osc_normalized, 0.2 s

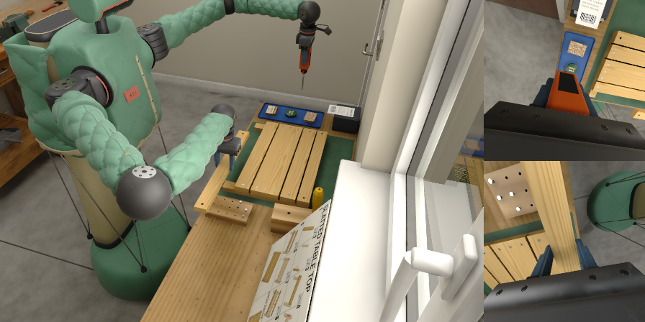R 510 -68 113, 0 0 -100, -100 0 0, 43. L 666 542 271, 2 0 -100, 0 -100 0, 42. Base. Camera 904 -1048 1009, -24 73 -64, 95 32 0

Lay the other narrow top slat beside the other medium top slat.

[0.004, 0.297, 0.003, 0.000, 0.000, 0.000, 0.41, 0.000, 0.000, 0.000, 0.000, 0.000, 0.000, 0.42, 0.000, 0.000, 0.000]
